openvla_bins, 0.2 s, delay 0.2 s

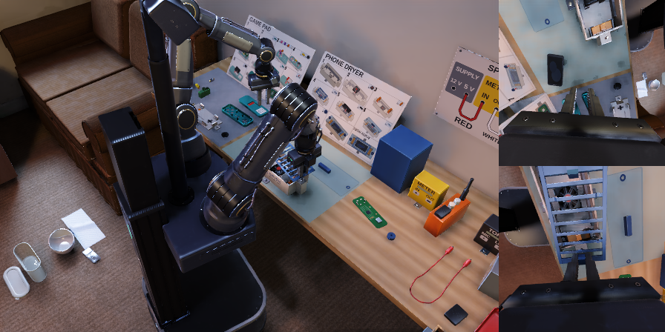R 188 19 1553, 4 63 78, 85 -43 30, 13. L 54 -253 1724, 0 70 71, -96 20 -20, 21. Base. Camera 2010, 0 -70 -71

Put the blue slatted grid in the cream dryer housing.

121 129 141 129 124 123 0 128 128 128 128 128 128 48 128 128 128
